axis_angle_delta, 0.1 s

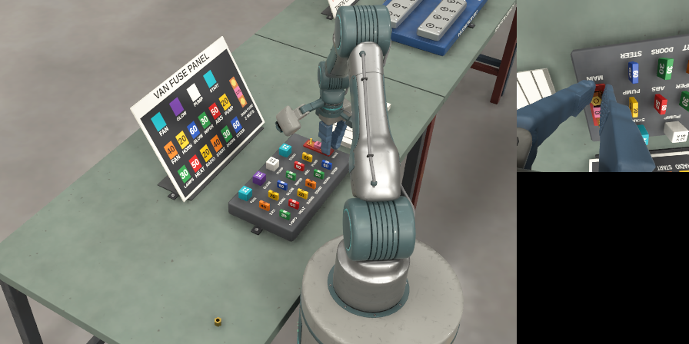R 213 -546 70, 0 0 -100, 66 75 0, 14. Base. Camera 23 973 1346, 18 -72 -67, -97 -25 0

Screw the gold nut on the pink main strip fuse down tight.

position: 0.1 -0.1 0.0; rotation: -0.03 0.03 1.00 0.3; gripper: 2.0
base: 0.0 0.0 0.0
